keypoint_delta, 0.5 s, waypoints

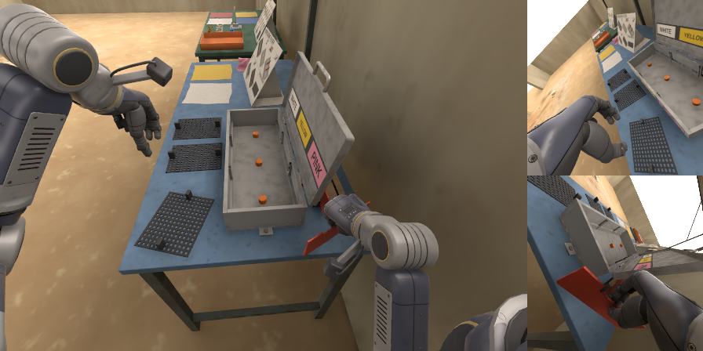R 185 498 322, 24 93 29, -49 -14 86, 0, tips 14 39 124, 24 51 125, 6 53 125, -10 43 55, -22 42 51. L -233 293 389, 0 100 0, 14 0 -99, 40, tips 15 -19 125, 24 -74 126, 6 -74 125, -10 -40 66, -21 -39 60. Base. Head -8 45. Camera 616, 0 71 70, 100 0 0

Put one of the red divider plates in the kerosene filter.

R418492484501498511507494513t504522491i496487494m500492496r500499500l500500500 L499500499502501498501499507t500501500m500500500l500500499 B500500500 E501500
